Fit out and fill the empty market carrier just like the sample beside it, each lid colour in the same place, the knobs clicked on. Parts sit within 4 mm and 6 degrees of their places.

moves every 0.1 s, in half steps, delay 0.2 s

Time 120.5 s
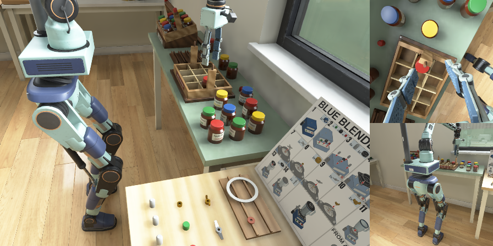C537 R534599482500600499450499413060e458500513

R540574460500470500500
R522580480500476498500
R509564493500484498500
R502538498500492498500
R500518500500496498500
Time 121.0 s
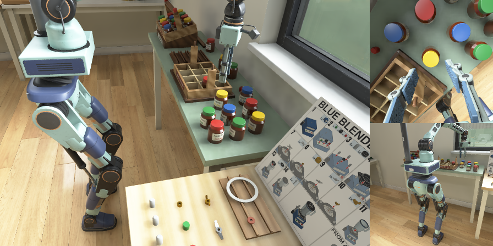C537 R543615473499600499473499404060e470512504

hold
hold
hold
R500514500
R500528502500500498500
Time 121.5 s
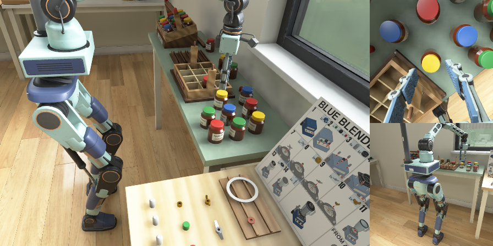C537 R544618473499600499476499403060e470513504

R500542502e509518509
R500546502
R500540500
R500526498
R500512500
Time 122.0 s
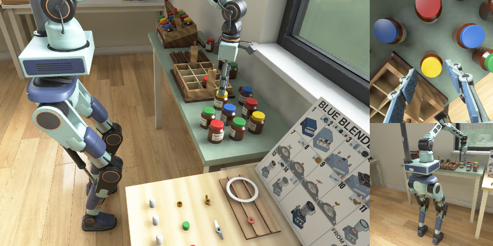C537 R544627473500600499476499403060e472517505

hold
hold
hold
R500500500500500500470
hold
hold
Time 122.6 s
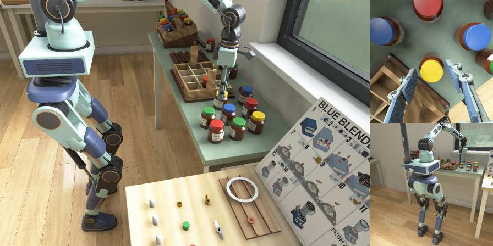C537 R544630473500600499476499403057e473518505

hold
hold
hold
hold
hold
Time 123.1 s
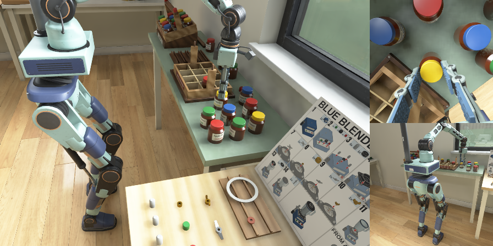C537 R544630473500600499476499403042e473518505

R500492500
R500476500
R507450505
R519422512
R529412527
R533416547
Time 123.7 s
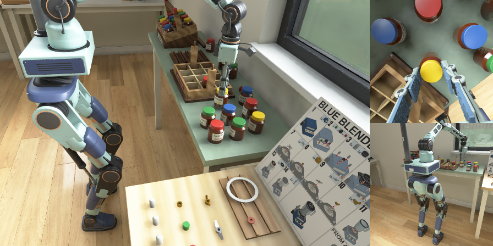C537 R545622474500600499476499403042e471514505

R519436572
R498456595e475482549
R484476596
R483494586
R488510558
